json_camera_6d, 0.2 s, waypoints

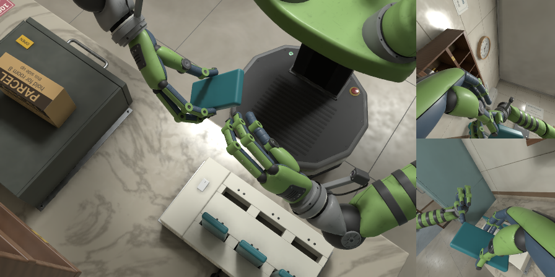R 2 -107 734, 85 17 50, -8 98 -20, 63, tips 13 23 147, 24 101 144, 6 101 144. L 60 -28 657, -53 -80 28, 59 -10 80, 37, tips 15 -15 146, 23 -68 144, 6 -67 144. Camera 1024, 1 -38 -93
{"right": {"position": [0.002, -0.107, 0.734], "rotation": [0.521, -0.132, -0.843, -0.076, 0.977, -0.200], "gripper": 0.063, "thumb": [0.013, 0.023, 0.147], "index": [0.024, 0.101, 0.144], "middle": [0.006, 0.101, 0.144]}, "left": {"position": [0.060, -0.028, 0.657], "rotation": [0.614, -0.590, -0.525, 0.588, -0.102, 0.802], "gripper": 0.037, "thumb": [0.015, -0.015, 0.146], "index": [0.023, -0.068, 0.144], "middle": [0.006, -0.067, 0.144]}}

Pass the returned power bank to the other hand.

{"right": {"position": [0.000, -0.104, 0.733], "rotation": [0.513, -0.093, -0.853, -0.110, 0.979, -0.173], "gripper": 0.048, "thumb": [0.014, 0.036, 0.147], "index": [0.023, 0.094, 0.144], "middle": [0.006, 0.094, 0.144]}, "left": {"position": [0.065, -0.023, 0.658], "rotation": [0.622, -0.624, -0.473, 0.559, -0.069, 0.826], "gripper": 0.037, "thumb": [0.015, -0.014, 0.146], "index": [0.024, -0.068, 0.144], "middle": [0.006, -0.067, 0.144]}}
